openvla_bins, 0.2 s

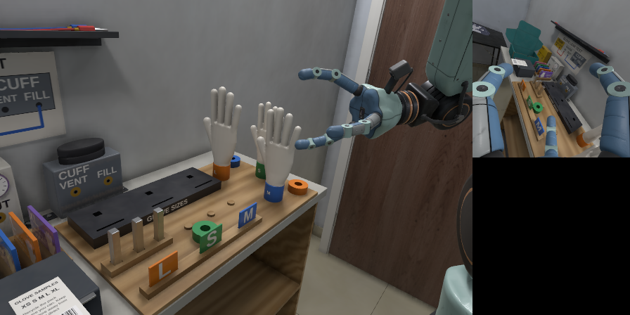R 129 -67 539, -97 12 -20, -23 -40 89, 128, tips 0 -72 147, 63 36 147, -63 36 147. Camera 424, 7 -91 -40

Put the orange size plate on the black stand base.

116 133 129 136 130 118 204 128 132 128 122 125 128 134 125 128
